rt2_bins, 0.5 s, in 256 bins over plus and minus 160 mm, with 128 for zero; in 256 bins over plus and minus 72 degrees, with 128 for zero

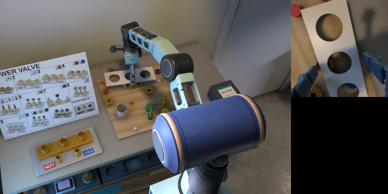R 687 16 53, 0 0 -100, 99 -17 0, 106. Base. Camera -262 390 1193, 55 -27 -79, -39 -92 5

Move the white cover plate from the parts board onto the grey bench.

0 128 128 127 128 128 128 107 128 128 128
